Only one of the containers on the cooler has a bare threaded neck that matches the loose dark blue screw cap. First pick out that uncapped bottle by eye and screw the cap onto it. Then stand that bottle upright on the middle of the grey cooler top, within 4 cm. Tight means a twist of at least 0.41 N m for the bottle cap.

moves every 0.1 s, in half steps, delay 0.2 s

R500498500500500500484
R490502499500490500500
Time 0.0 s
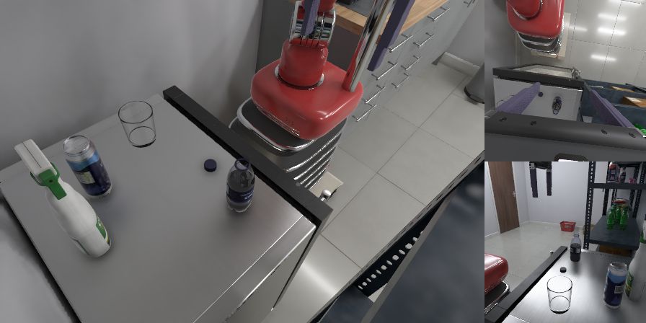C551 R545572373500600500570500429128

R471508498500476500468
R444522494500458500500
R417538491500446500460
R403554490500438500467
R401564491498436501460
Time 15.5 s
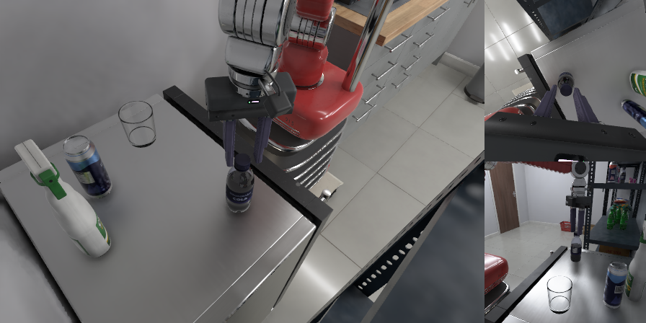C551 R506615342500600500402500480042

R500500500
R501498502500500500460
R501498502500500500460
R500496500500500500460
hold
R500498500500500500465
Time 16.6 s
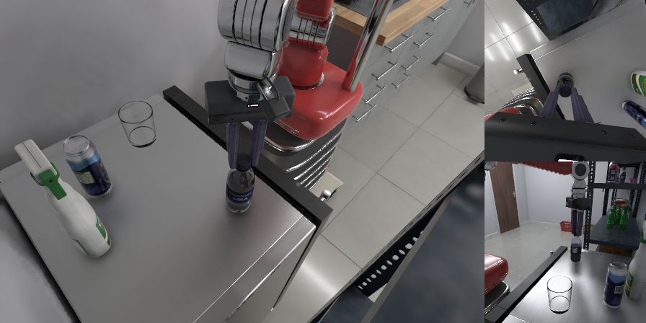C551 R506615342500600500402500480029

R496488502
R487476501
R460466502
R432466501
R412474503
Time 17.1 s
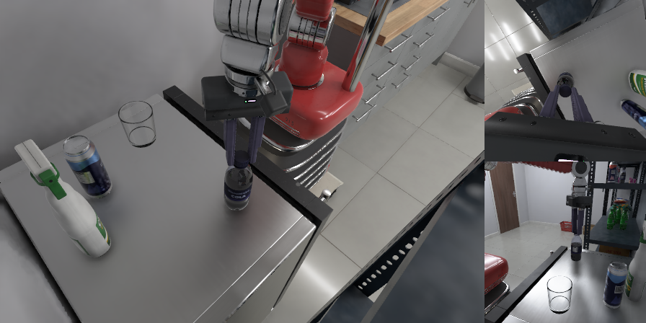C551 R503612343500600500402500480029

R403484503
R399490503
R400496500
R407502501
R416506501
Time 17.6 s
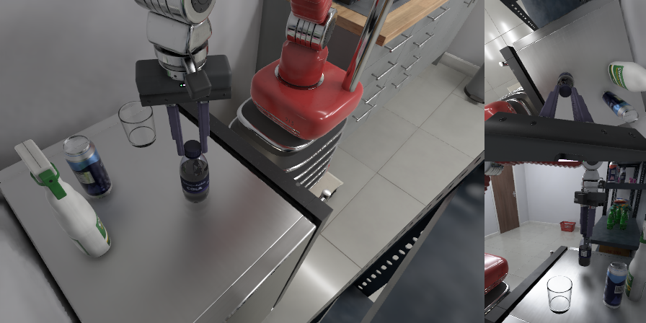C551 R478608343501600500402501480029

R429510503
R441514501
R455516502
R470518500
R483516502
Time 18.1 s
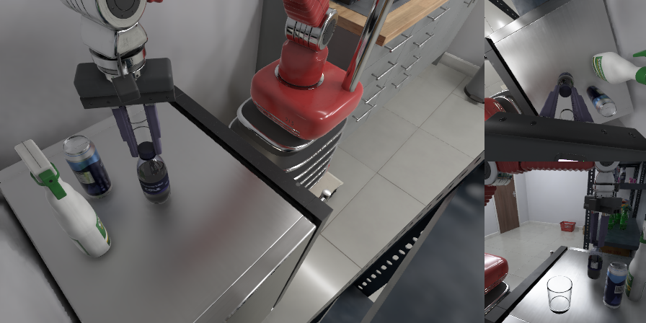C551 R460612343501600501402501480029

R494512501
R500504500
hold
hold
R500498500
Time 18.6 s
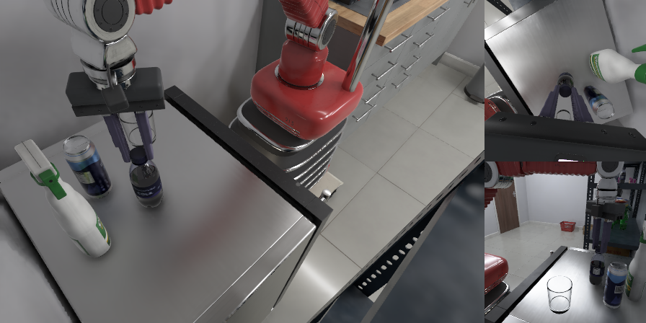C551 R457615344500600501402500480029

R500500500498500501515
hold
hold
hold
hold
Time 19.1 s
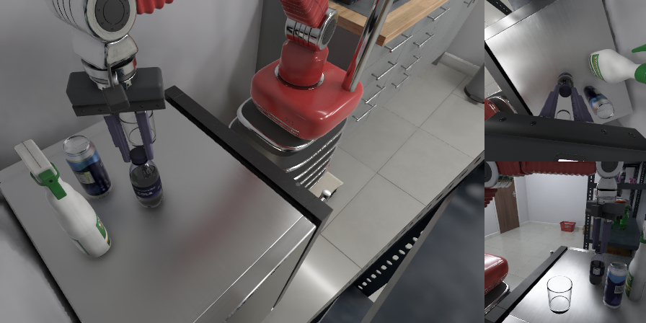C551 R457616344500600500402500480037

hold
R501494502500500500512
R501482502
R503462505500500500518
R509436513
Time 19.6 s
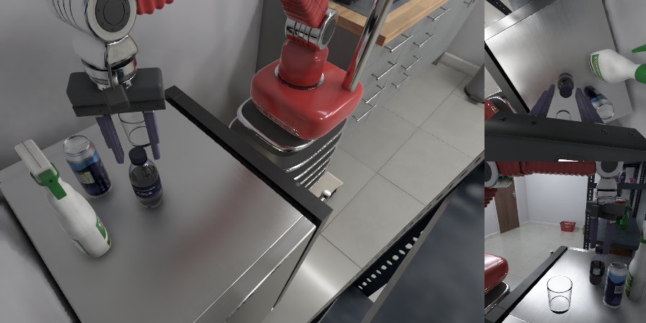C551 R457614344500600500402500480056

R516414521500500500515
R523410529
R525420532
R520442528
R513464520
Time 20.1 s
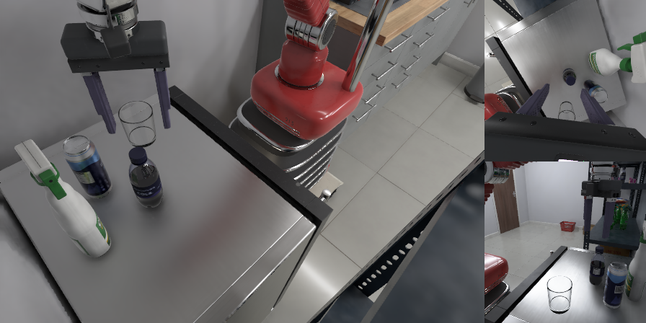C551 R462595349500600500402500480080

R508482510
hold
hold
hold
R501498502
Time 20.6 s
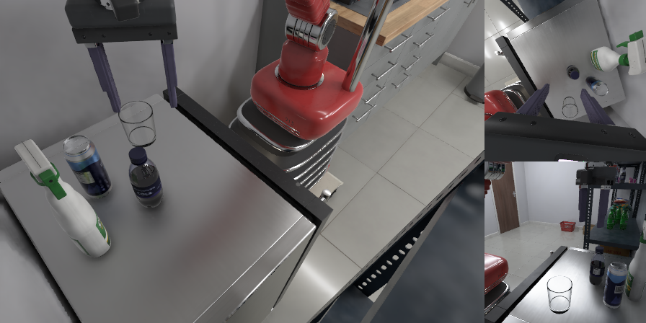C551 R463591351500600500402500480080

hold
hold
hold
hold
hold
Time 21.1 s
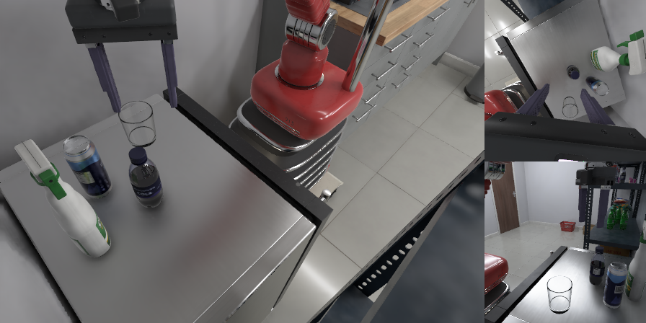C551 R463591352500600500402500480080

hold
hold
hold
hold
hold
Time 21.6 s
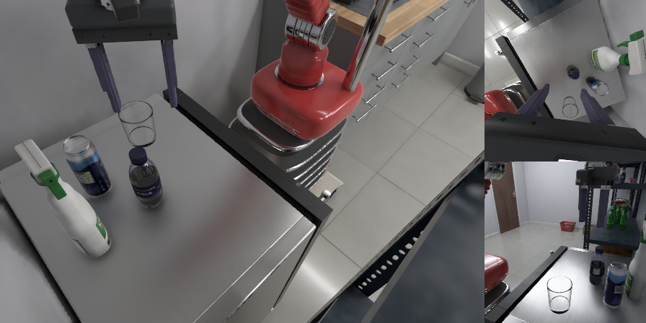C551 R463591352500600500402500480080

done
